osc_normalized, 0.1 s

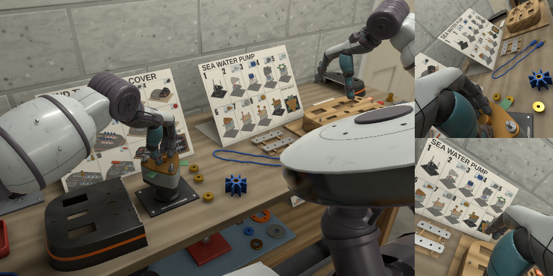R 700 -440 231, 0 0 -100, 100 0 0, 119, tips 21 -14 152, 30 130 154, 6 130 155. L 671 138 145, 3 -3 -100, -70 71 -4, 16, tips 21 -39 153, 34 -76 155, 9 -76 155. Camera -56 305 632, 80 -33 -51, -39 -92 -2

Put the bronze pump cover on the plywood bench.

[0.000, 0.000, 0.000, 0.000, 0.000, 0.000, -1.00, 0.000, 0.000, 0.000, 0.000, 0.000, 0.000, 0.000, 0.000, 0.000, 0.000, 0.000, 0.006, 0.000, 0.000, 0.000, 1.00, 0.000, 0.000, 0.000, 0.000, 0.000, 0.000, 0.000, 0.000, 0.000]
